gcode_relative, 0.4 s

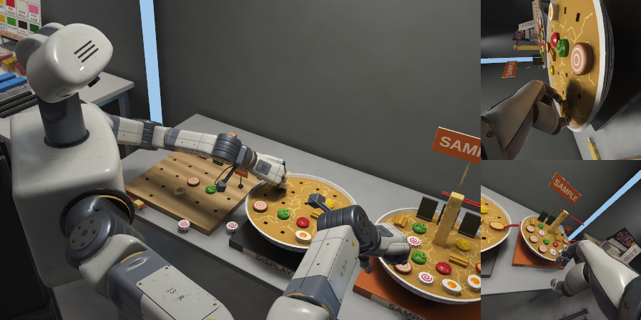R 580 -328 228, 21 2 -98, 97 9 21, 35, tips 15 22 125, 24 71 125, 7 71 125, -10 40 66, -22 39 60. L 611 129 108, 63 38 -68, -52 86 0, 11, tips 19 -29 124, 19 -65 125, 6 -45 62, -10 -43 56, -22 -42 51. Base. Camera 44 -757 888, 36 74 -56, 91 -42 3

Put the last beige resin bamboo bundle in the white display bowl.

T1 G91 G1 X0.0 Y0.0 Z0.0 A0.0 B0.0 C0.0 S34.9
T2 G91 G1 X0.0 Y0.2 Z-6.2 A0.4 B0.3 C0.0 S0.0
T2 M100 (thumb) -0.8 -0.1 0.9
